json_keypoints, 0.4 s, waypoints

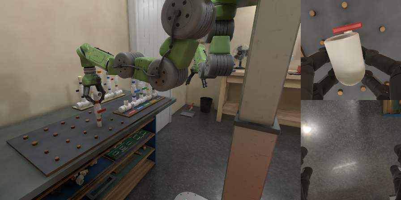R 261 -544 154, 0 0 -100, 99 -16 0, 126, tips 18 -74 147, 18 74 147, -18 74 147, -18 -74 147. L 598 140 157, -5 0 -100, 24 97 -1, 16, tips 18 15 145, 18 -17 144, -18 -7 143, -18 6 143. Base. Camera -83 634 417, 52 -79 -31, -84 -54 -2
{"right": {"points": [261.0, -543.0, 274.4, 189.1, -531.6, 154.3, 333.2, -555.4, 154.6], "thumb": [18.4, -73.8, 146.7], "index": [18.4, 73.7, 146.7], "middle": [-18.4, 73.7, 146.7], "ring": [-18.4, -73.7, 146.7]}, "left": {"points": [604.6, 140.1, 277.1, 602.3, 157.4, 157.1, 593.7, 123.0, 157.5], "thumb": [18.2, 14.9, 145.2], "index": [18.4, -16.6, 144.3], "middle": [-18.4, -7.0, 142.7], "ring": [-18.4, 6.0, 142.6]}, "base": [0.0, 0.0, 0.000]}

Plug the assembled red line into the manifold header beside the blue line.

{"right": {"points": [264.2, -542.2, 274.4, 192.0, -531.0, 154.4, 336.2, -554.8, 154.4], "index": [18.4, 73.6, 146.7], "middle": [-18.4, 73.6, 146.7]}, "left": {"points": [608.0, 134.5, 296.4, 603.7, 144.5, 176.4, 598.8, 124.9, 176.7], "thumb": [18.2, 6.1, 143.1], "index": [18.4, -2.6, 140.7], "middle": [-18.4, -4.2, 141.0], "ring": [-18.4, 3.7, 141.4]}, "base": [-0.1, 0.0, 0.000]}
